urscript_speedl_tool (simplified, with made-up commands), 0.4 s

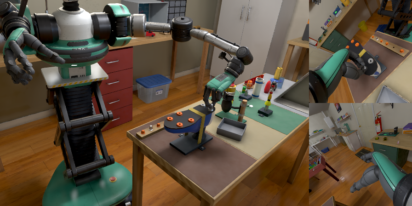R -254 205 558, 81 54 -25, -26 -6 -96, 96, tips 15 -12 123, 21 106 124, 4 106 125, -13 107 122, -28 104 102. L 254 442 859, 0 100 0, 91 0 42, 5, tips 16 -37 124, 24 -56 125, 6 -58 125, -10 -43 56, -22 -42 51. Base. Camera 614, 2 46 89, 100 -5 0

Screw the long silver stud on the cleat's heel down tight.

right: speedl(in_tool([0.000, 0.000, 0.000, 0.00, 0.00, 0.00]), a=5)
right: rq_move(0)
right: set_thumb([0.000, 0.000, 0.000])
right: set_index([0.000, 0.000, 0.000])
right: set_middle([0.000, 0.000, 0.000])
right: set_ring([0.000, 0.000, 0.000])
right: set_little([0.000, 0.000, 0.000])
left: speedl(in_tool([0.000, -0.001, 0.000, 0.01, 0.01, 0.47]), a=5)
left: rq_move(255)
left: set_thumb([0.000, 0.000, 0.000])
left: set_index([0.000, 0.000, 0.000])
left: set_middle([0.000, 0.000, 0.000])
left: set_ring([0.000, 0.000, 0.000])
left: set_little([0.000, 0.000, 0.000])
set_base([0.000, 0.000, 0.002])
